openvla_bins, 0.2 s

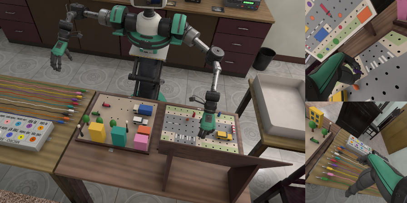R -531 -226 1218, -6 68 73, -37 66 -65, 96, tips 15 -12 123, 21 106 124, 4 106 125, -13 107 122, -28 104 102. L 267 179 1113, -6 69 72, 18 -70 69, 7, tips 15 -35 124, 24 -55 125, 7 -58 125, -10 -43 56, -22 -41 51. Base. Camera 1790, 5 -68 -73

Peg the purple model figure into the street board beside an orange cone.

128 128 128 128 128 128 255 128 128 128 128 128 128 128 128 128 128 128 128 128 128 128 129 130 129 128 128 128 0 128 131 129 128 127 128 128 128 128 128 128 128 128 128 128 128 128 128
